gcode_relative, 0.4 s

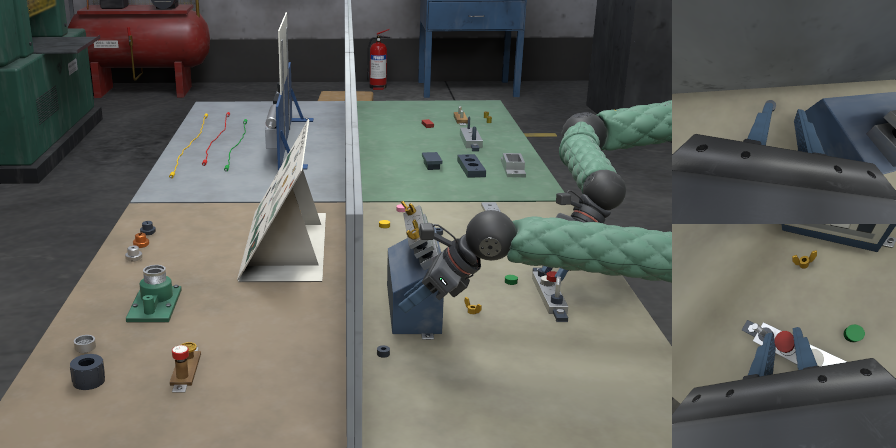R 778 354 948, 52 44 -73, 66 -75 1, 26. L 1086 592 992, 67 -18 -72, -25 -97 1, 32. Camera 1111 2035 1730, 7 -92 -38, -100 -7 -1

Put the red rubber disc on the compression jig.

T1 G91 G1 X-1.1 Y2.2 Z-11.8 A0.0 B0.0 C0.0 S19.6
T2 G91 G1 X40.5 Y10.3 Z-55.2 A0.0 B-0.1 C-1.8 S31.7
